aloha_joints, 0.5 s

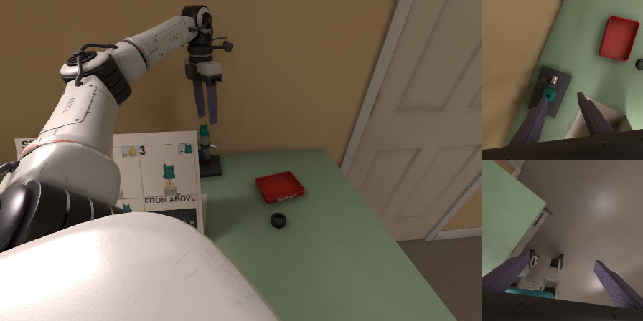R joints 136 35 -106 95 -52 98 -122, 410 -161 340, 0 0 -100, 0 -100 0, 128. L joints 125 75 -111 55 -90 106 -17, 397 657 229, 0 -1 -100, 7 -100 1, 59. Torso joints 392. Base. Head 55 36. Camera 120 72 517, 46 66 -59, 82 -57 0
[2.178, 1.307, -1.933, 0.960, -1.564, 1.847, -0.299, 0.46, 2.373, 0.606, -1.855, 1.659, -0.912, 1.714, -2.133, 1.00, 0.392, 0.000, 0.000, 0.000, 0.961, 0.629]

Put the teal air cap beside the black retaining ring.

[2.107, 1.275, -1.937, 0.798, -1.566, 1.786, -0.456, 0.46, 2.373, 0.606, -1.855, 1.659, -0.912, 1.714, -2.133, 1.00, 0.392, 0.000, 0.000, 0.000, 0.959, 0.629]
